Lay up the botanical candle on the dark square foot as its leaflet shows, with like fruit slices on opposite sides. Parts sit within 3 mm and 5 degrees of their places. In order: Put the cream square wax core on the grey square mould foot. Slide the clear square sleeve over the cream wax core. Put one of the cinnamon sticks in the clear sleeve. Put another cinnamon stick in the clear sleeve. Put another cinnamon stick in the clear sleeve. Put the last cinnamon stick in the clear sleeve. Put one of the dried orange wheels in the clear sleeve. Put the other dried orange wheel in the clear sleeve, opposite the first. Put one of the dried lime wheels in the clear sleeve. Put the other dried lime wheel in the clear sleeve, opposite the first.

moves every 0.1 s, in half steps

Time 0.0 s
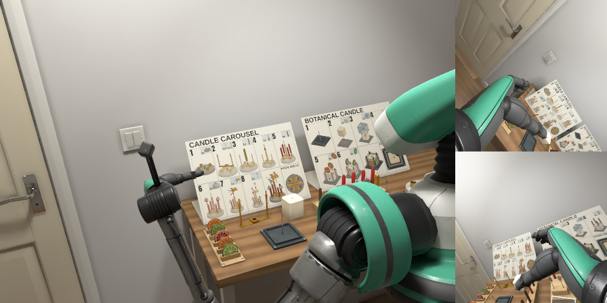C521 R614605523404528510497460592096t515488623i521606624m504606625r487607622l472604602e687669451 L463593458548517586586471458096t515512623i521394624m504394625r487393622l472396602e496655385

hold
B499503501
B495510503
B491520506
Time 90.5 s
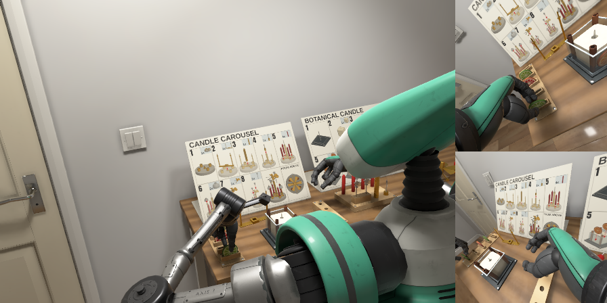C521 R563644536433564462450499587024t515527624i524566626m507567625r490540566l478539560e657645471 L486663487499600501532501405014t515468625i524439626m506438626r491460567l479461560e455628389

Lt500494500i500508499m500506500
Lt500494500i500507499m500506500
Lt500494500m500506500
Lt500497499i500502499m500503499
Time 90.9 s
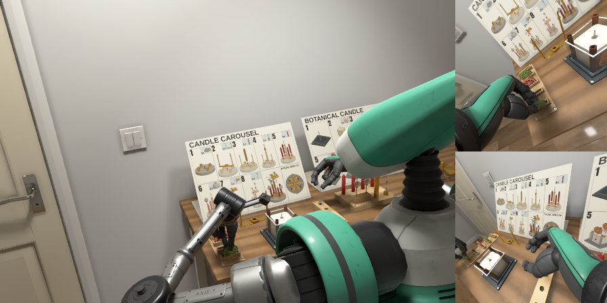C521 R563644536433564462450499587024t515527624i524566626m507567625r490540566l478539560e657645471 L486663487499600501532501405001t515462626i524447626m506446626r491460567l479461560e455628389

Lt500493497i499504498r499499498l500499499
Lr500500497l500500498
L500488500i499503499r500500497l500500497
L500466500t500494498r500500497l500500497
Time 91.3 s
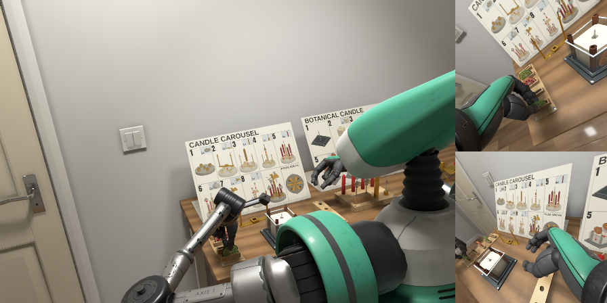C521 R563644536433564462450499587024t515527624i524566626m507567625r490540566l478539560e657645471 L486662487499600501532501405001t515462625i524447626m507446625r490460564l479461558e455628389

L503438501500502500500
L507416502499506498500
L515414508500514500500t501495499i499504499r500499498l500499499
L529428518500528500500
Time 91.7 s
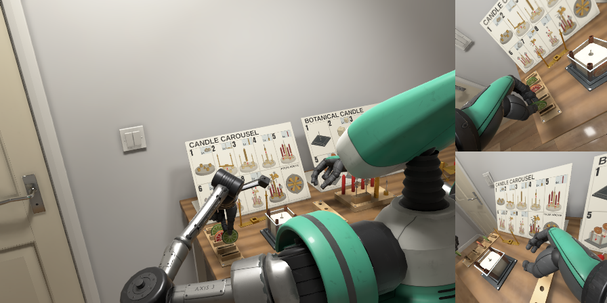C521 R563644536433564462450499587024t515527624i524566626m507567625r490540566l478539560e657645471 L487648488500600501528501404001t515462625i524447626m507445626r490460562l478460556e455625392

L542452524500538500500
L544470525500540500500
L544482525500540500500
L544486525500540500500
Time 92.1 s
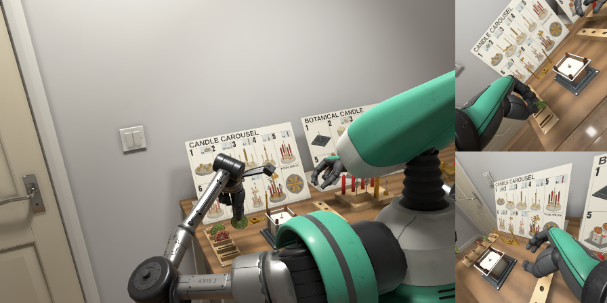C521 R563644536433564462450499587024t515527624i524566626m507567625r490540566l478539560e657645471 L495641493499600500502500400001t515462625i524447626m507445626r490459561l478460555e457625400

L546484525500542500500
L546484525500542500500e515496537
L546484525500540500500
L546486525500540500500
